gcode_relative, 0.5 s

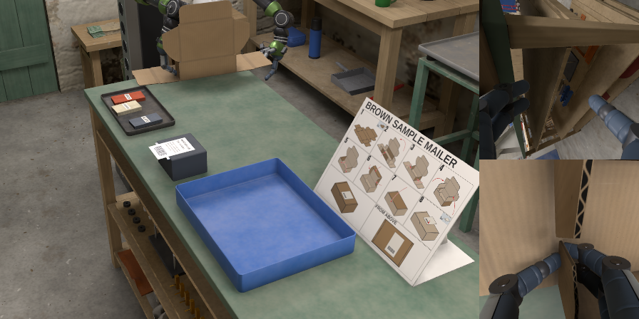R 566 -119 868, 8 17 -98, 3 98 18, 0, tips 0 -4 142, 12 10 145, -12 8 145. L 540 276 785, 46 -76 -45, -14 44 -89, 70, tips 0 44 145, 12 -43 147, -12 -43 147. Base. Camera 2642 -864 1878, -76 37 -54, 44 90 0

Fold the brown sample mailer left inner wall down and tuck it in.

T1 G91 G1 X-0.1 Y-0.3 Z0.0
T2 G91 G1 X-10.0 Y-10.3 Z69.6 A0.6 B5.2 C3.8 S69.1
